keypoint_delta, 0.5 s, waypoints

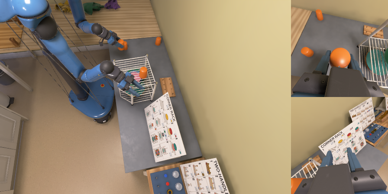R 19 789 422, 79 50 -35, -40 0 -92, 44. L -130 930 925, 69 71 16, 21 1 -98, 51. Base. Camera 1997, 6 90 44, 100 -7 0

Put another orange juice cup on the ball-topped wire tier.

R500500500 L540403413455498411532499386 B500500500
